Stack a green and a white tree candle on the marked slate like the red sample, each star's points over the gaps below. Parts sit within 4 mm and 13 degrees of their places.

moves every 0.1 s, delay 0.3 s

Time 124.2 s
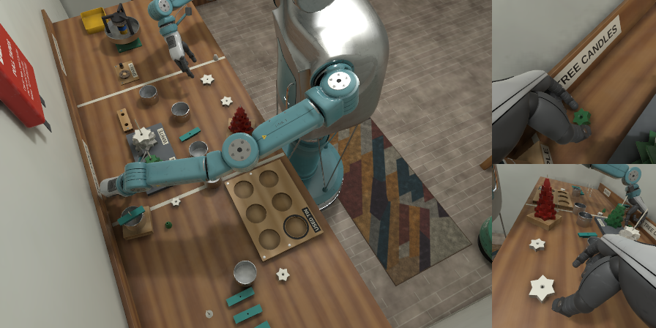C561 R453732480545589499497500400043t515507624i515586625m506544574e478694556 L404746360498598521599500510021t515478625i515429626m507456574e500689361

hold
Rt500502500i500498500 Lt500497500i500503500
Rt500504500i500495500 Lt500495500i500506500
Rt500504500 Lt500495500i500506500
Rt500504500i500496500 Lt500495500i500506500
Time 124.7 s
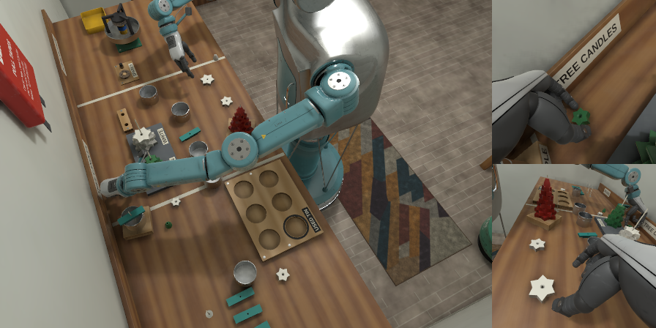C561 R453732480545589499497500400042t515507624i515586625m506544574e478694556 L404747360498598521599500510021t515478625i515429626m507456574e499689362

Rt500501500i500499500 Lt500495500i501506500
Rt500504500i500495500m500500499 Lt500495500i501506500
Rt500502500i500499500m500500501 Lt500498499i500503499
Rt500503500i500496500m500500499 Lt500495498i500506498m500500499
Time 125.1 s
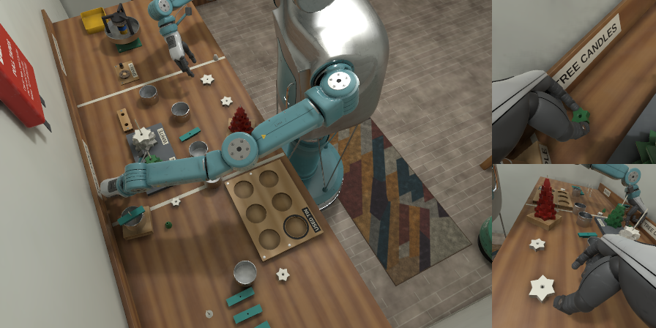C561 R453732480545589499497500400036t515512624i515581625m506544574e478694556 L404747360498598521599500510012t515472625i515435626m507456574e499689362

Rt500501500i500502500m500500501 L500499500t500491497i501510497m500500497
L500492500
R500500501500500499500t500499500i500502500 L501482500t501490498i502510497m500500497
L505470502500501500500m500500497e510486478
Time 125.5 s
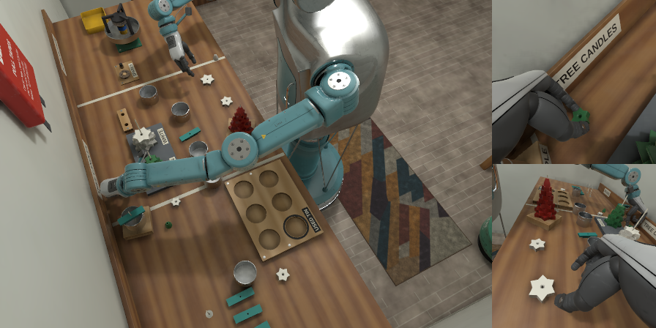C561 R453732480545589499497500400031t515514624i515578625m506544574e478694556 L404747360498598521599500510010t515472624i515437626m507456573e499689362

L511462504500503500500m500500497e515482471
L519459507500504500500t501489497m500500497e521483466
L527459510501506500500i501510497m500500497e525485466
L531460511501507500500m500500497e525484469
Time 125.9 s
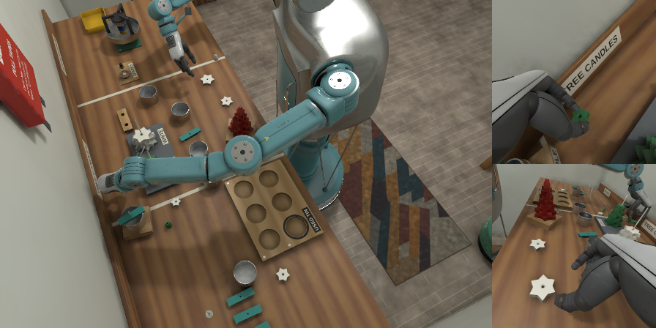C561 R453732480546589499497500400033t515514624i515580625m506544575e478694556 L405737360498598521600500509009t515471624i516438625m507456569e501686357

L531458512501507500500m500500497
L531460512500507499500
L530460511501506499500m500499498
L524467509501505499500
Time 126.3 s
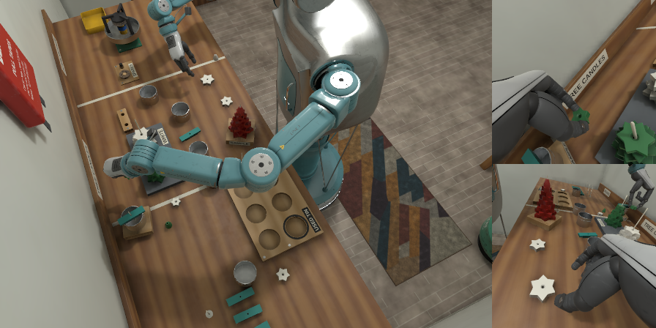C561 R453732480546589499497500400033t515514624i515580625m506544575e478694556 L417720364499598521600501501009t515471624i516438625m507456566e511679343

L517477507501504500500
L508488504
L503496501500501499500
hold
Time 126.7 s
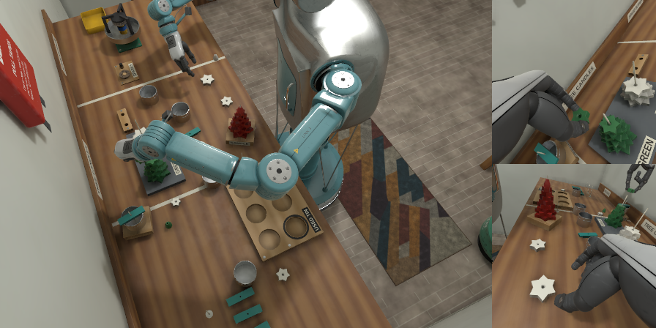C561 R453732480546589499497500400033t515514624i515580625m506544575e478694556 L428705369501598522600500493010t515471624i515438625m507455563e519673336

hold
R509504500 L500503506
R518509499 L500506512500499500500
R523514499500499501500 L500507517
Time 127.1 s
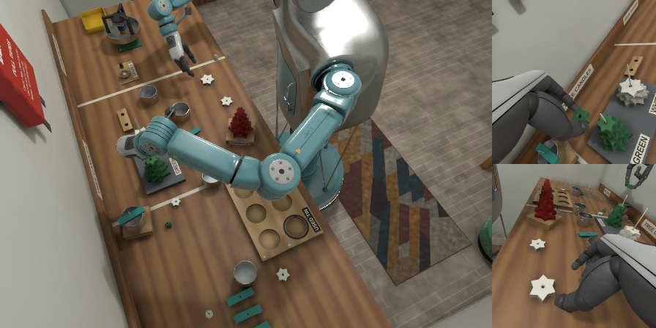C561 R453732480546589499497500400033t515514624i515580625m506544575e478694556 L430703369502598522600500492010t515471624i515438625m507455563e520672335

R522515500e509501510 L500506517500498500500
R517517500 L500506512
R511518500 L500506507
R505519499 L500507503
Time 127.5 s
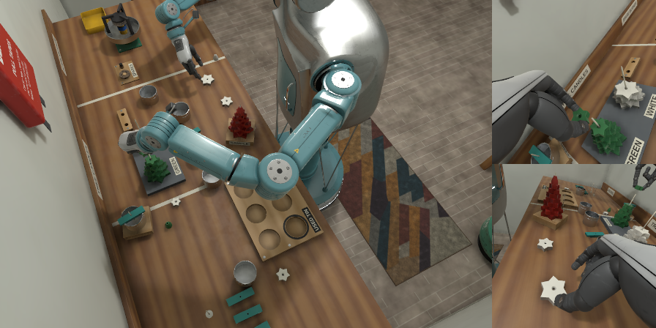C561 R460736480545589499498500400033t515514624i515580625m506544575e480695559 L430706374502598522600500493010t515471624i515438625m507455563e519673336

R501517500 L500509501
R500513500 L500511499
R500508500 L500513499
R500504500 L501519500
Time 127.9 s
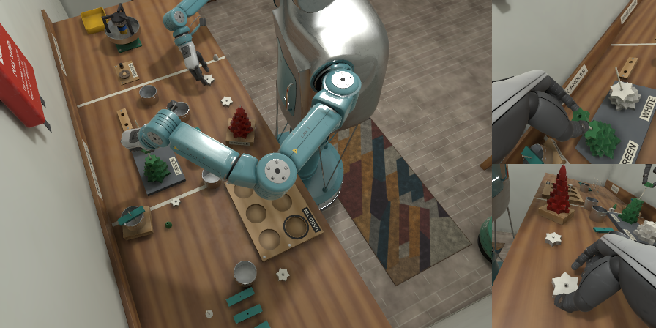C561 R464743480545589499498500400033t515514624i515580625m506544575e483697561 L430708377502598522600500494010t515471624i515438625m507455563e519674336

R500502500 L500523500
L500520499e502506499
L500512500e502502499
L500505500
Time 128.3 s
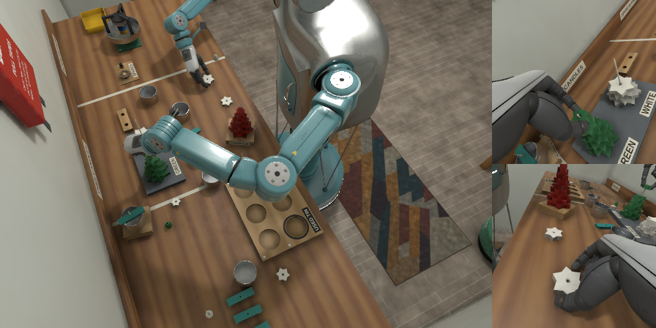C561 R464747480545589499498500400033t515514624i515580625m506544575e483698561 L430715377502598522600500494010t515471624i515438625m507455563e519677336

hold
hold
hold
Rt500505500i500495500 Lt501495499i501505499
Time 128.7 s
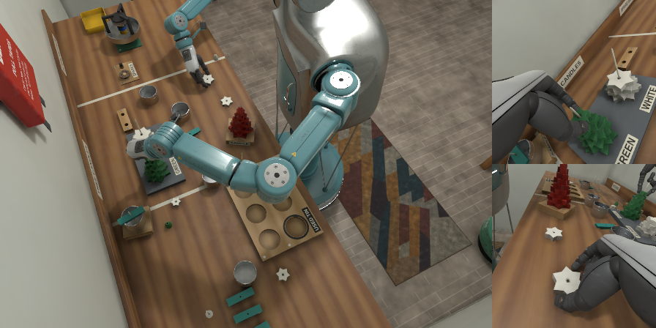C561 R464747480545589499498500400033t515514624i515580625m506544575e483699561 L430720377501598522600500494010t515471624i515438625m507455563e520679336

Lt501500500i500501500
Rt500505500i500495500 Lt500501500i500499500
Rt500504500i500495500 Lt500502500i500499500
Rt500504500i500495500 Lt500502500i500498500
Rt500504500i500495500 Lt500503500i500497500
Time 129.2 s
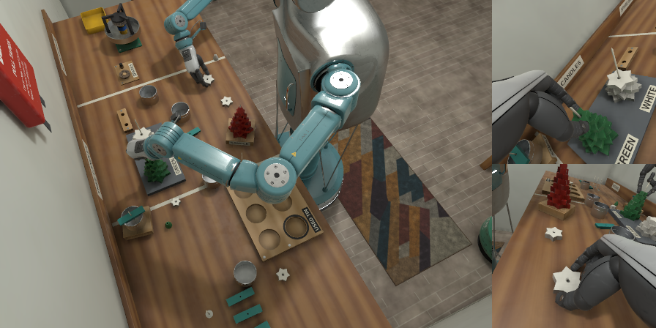C561 R464747480545589499498500400027t515517624i515576625m506544575e483699561 L430720377502598522600500494011t516472624i515437626m507455563e520679336

Rt500500499i500499500 Lt500507500i500491500m500502503
Rt501504499i501495499m500500499 Lt500505500m500500504
Rt501508498i501491498m500500497 Lm499502508
Rt501511499i501489498 Lm499501507
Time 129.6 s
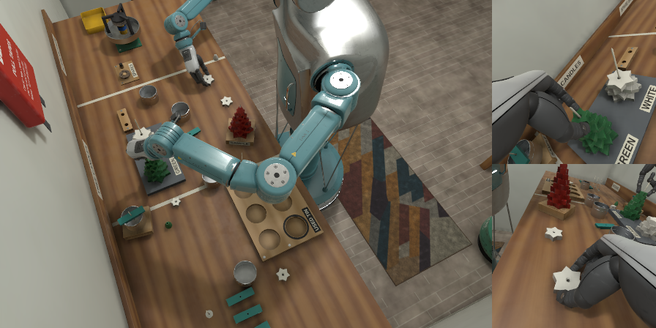C561 R464747480545589499498500400023t515520625i515572626m506544575e483699561 L430720377502598522600500494015t516475624i515434626m507455563e520679336

Rm500500497 Lm500500506
Rm500500497 Lm500500502
R500494500m500500497 L500496500m500500502
R500484500t500510498m500500497 L500489500m500500501
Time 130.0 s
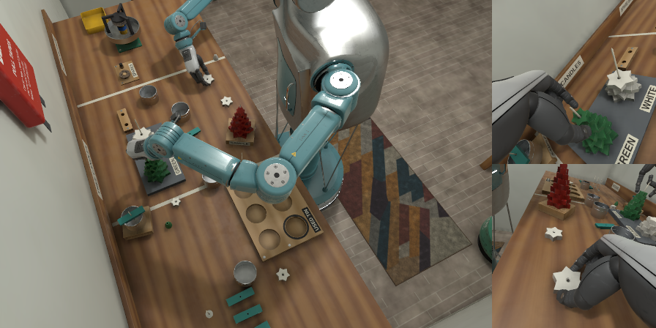C561 R464747480545589499498500400021t515521624i515570625m506544572e483699561 L430720377502598522600500494022t516479624i515427626m506457572e520679336

R497476496500501500500m500500497 L500478498
R492472490500504500500 L501467494
R484473482500509500500m500500497 L502468489500498501500
R477477473500514500500 L504481486500495500500
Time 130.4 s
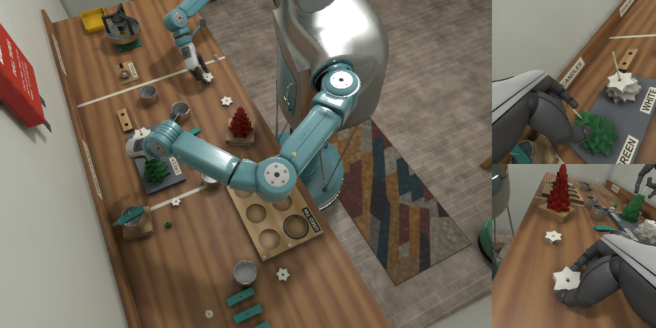C561 R464742479545589499498500400021t515521624i515571625m507544568e483698561 L430717377502598522600500494022t516479624i516427626m506457574e520678336

R471480466500518499500t501510498m500500497e483494482 L507495483500490500500
R469480463500519500500 L510504480501485501500
R468480463500520500500 L512511478501482501500
R469480463499520500500m500501499 L513514477501482500500e520500489
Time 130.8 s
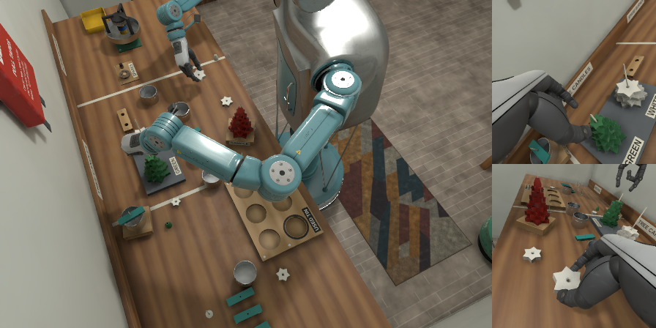C561 R457732470544589492483500402021t515521624i515571625m507544565e479695558 L431706372500598522600500499023t516479624i516427626m506457574e521674335

R468480463499520501500 L513515476500482500500
R468480463500519501500 L514515475500482500500
R468480462500519500500 L514516475501482500500
R468480462500520500500 L513515476501482500500
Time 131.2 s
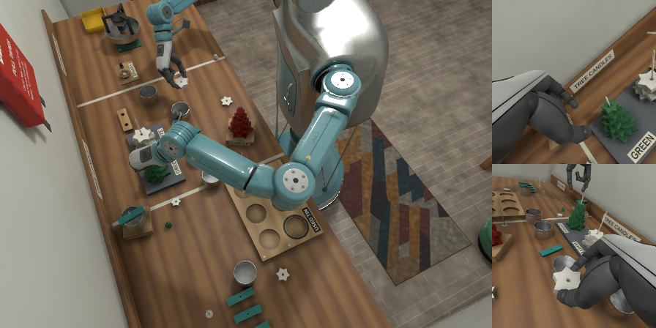C561 R443723454541589480456500410021t515521624i515571625m507544563e471692548 L436711363494597522597501524023t516479624i516427626m506457574e528674330

R469480462500520501500 L513515476500481500500
R469481462500520501500 L514515476500481500500
R469481462500520501500 L514515476500482501500
R468480462500520501500e493479459 L514515476500482500500
